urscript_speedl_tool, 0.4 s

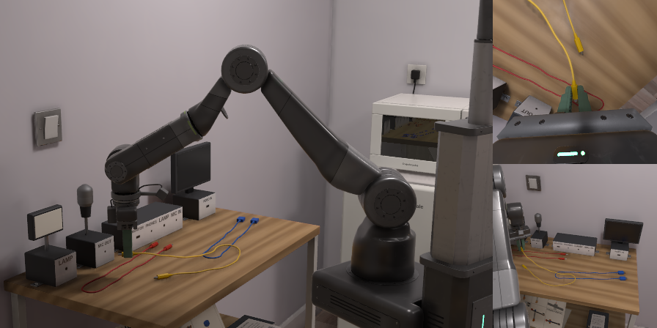R -281 597 1634, 1 100 0, 18 0 -98, 11. Base. Camera 667, 0 22 97, 100 -1 0

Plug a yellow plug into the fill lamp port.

speedl(in_tool([-0.201, 0.090, 0.020, -0.01, 0.00, 1.33]), a=5)
rq_move(255)
set_base([0.000, 0.000, 0.000])
